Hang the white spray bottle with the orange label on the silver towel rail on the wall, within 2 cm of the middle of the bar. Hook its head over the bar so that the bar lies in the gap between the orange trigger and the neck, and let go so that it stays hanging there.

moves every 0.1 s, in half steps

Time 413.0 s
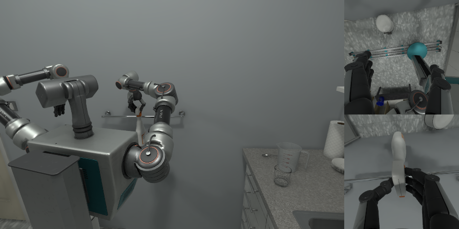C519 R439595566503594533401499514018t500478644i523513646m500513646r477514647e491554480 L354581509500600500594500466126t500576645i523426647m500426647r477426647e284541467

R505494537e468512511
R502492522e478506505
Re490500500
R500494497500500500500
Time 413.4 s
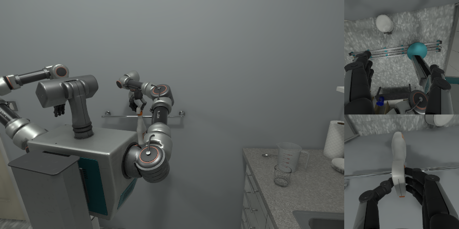C519 R440595570504594533401499514018t500478644i523513646m500513646r477514647e486557481 L354581509500600500594500466126t500576645i523426647m500426647r477426647e284541467

hold
hold
R500496503
R500498510
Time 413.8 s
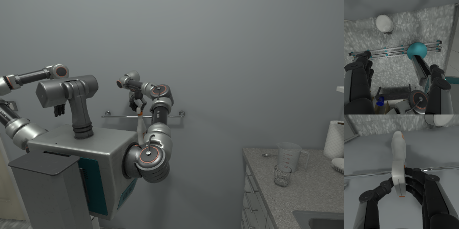C519 R440595571503594533401499514018t500478644i523513646m500513646r477514647e485557481 L354581509500600500594500466126t500576645i523426647m500426647r477426647e284541467

R500502516
R499506518498502501500
R501512514
R501516507
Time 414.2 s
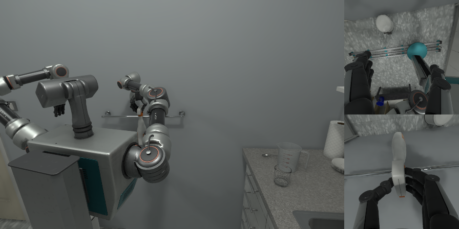C519 R440598575503595532401498515018t500478644i523513646m500513646r477514647e481560483 L354581509500600500594500466126t500576645i523426647m500426647r477426647e284541467

R501518502503500500500
R500520497504500499500
R502518496504500499500
R499518496e516500500
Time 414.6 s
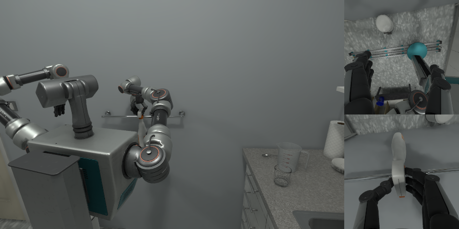C519 R440603575503594534401498515018t500478644i523513646m500513646r477514647e484562484 L354581509500600500594500466126t500576645i523426647m500426647r477426647e284541467

R497514497503500500500e511500501
R497512497e508502501
R500508497e504502499
R499504496500500500500
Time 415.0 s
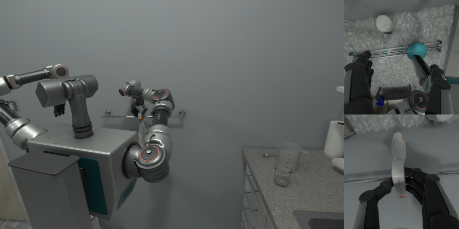C519 R440606576503593536401498515018t500478644i523513646m500513646r477514647e486563484 L354581509500600500594500466126t500576645i523426647m500426647r477426647e284541467

hold
hold
R499506496t500519493i500489495m500489495r500491496
Rt500506498i500496499m500496499r500497499
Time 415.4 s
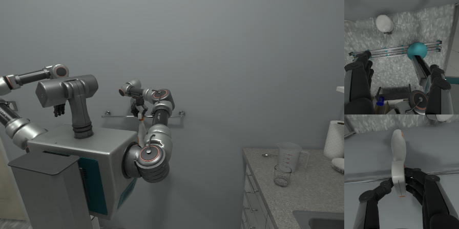C519 R440607576503593536401498515018t500478644i523513646m500514646r477514647e486563484 L354581509500600500594500466126t500576645i523426647m500426647r477426647e284541467

Rt500499500i500501500m500501500r500501500
Rt500499500i500501500m500501500r500501500
Rt500498500i500502500m500502500r500502500
Rt500498500i500502500m500502500r500502500
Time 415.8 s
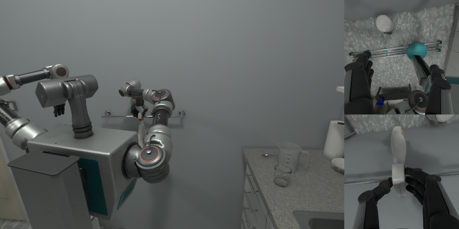C519 R440607575503593536401498515022t500475644i523515646m500515647r477516647e486563484 L354581509500600500594500466126t500576645i523426647m500426647r477426647e284541467

Rt500494500i500508500m500507500r500507500
Rt500488500i500515500m500515500r500515500
Rt500487500i500517500m500517500r500516500
Rt500491500
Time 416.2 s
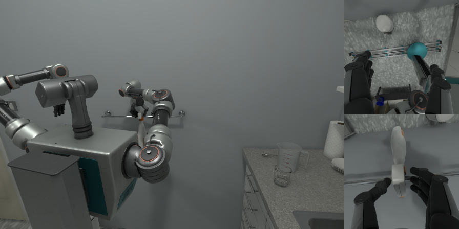C519 R440607575503593536401498515043t500467645i523527646m500527647r477528647e486563484 L354581509500600500594500466126t500576645i523426647m500426647r477426647e284541467

Rt500497501
hold
R500498500t500501500
R499486498
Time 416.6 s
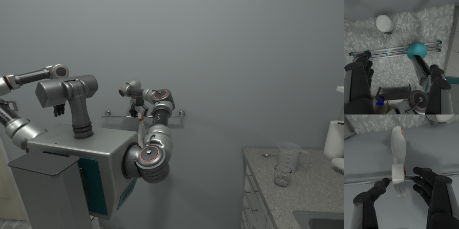C519 R440607575503593536401498515053t500464645i523534646m500534647r477534647e486563484 L354581509500600500594500466126t500576645i523426647m500426647r477426647e284541467

R498470494
R497452484
R497442474
R495436458
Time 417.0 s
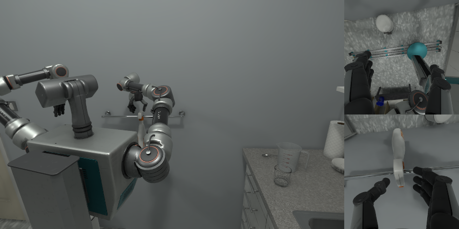C519 R439598572503593536401498514052t500464645i523534646m500534647r477534647e487558482 L354581509500600500594500466126t500576645i523426647m500426647r477426647e284541467

R494438441e529450472
R492438432e530446468
R493442434e527454470
R493454447e520466477
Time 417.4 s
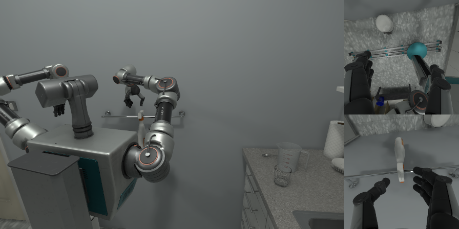C519 R437583557503593537401498515052t500464645i523534646m500534647r477534647e493547476 L354581508500600500594500466126t500576645i523426647m500426647r477426647e284541467

R494468461
R498482481
hold
hold
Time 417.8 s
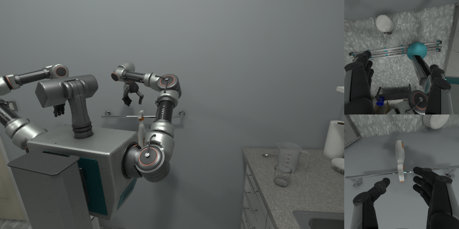C519 R437580553503593536401498515052t500464645i523534646m500534647r477534647e495544473 L354581509500600500594500466126t500576645i523426647m500426647r477426647e284541467

hold
hold
hold
hold
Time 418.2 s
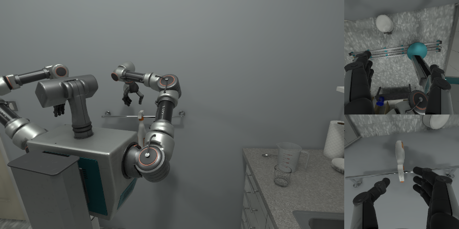C519 R437580553503593536401498515052t500464645i523534646m500534647r477534647e495544473 L354581509500600500594500466126t500576645i523426647m500426647r477426647e284541467

hold
hold
hold
hold
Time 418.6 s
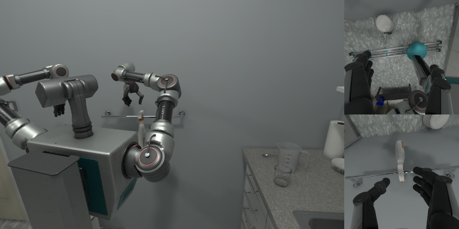C519 R437580553503593536401498515052t500464645i523534646m500534647r477534647e495544473 L354581509500600500594500466126t500576645i523426647m500426647r477426647e284541467

done
